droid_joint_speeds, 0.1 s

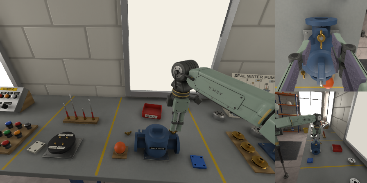R joints 72 112 -79 102 -66 96 124, 677 -132 976, 0 0 -100, -100 0 0, 37. Torso joints 610. Base. Camera 247 6 1367, 88 6 -48, 6 -100 0

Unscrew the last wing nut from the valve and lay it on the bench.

[0.01, -0.12, -0.16, 0.14, -0.15, -0.16, 0.05, 0.75, 0.001, 0.000, 0.000, 0.00]
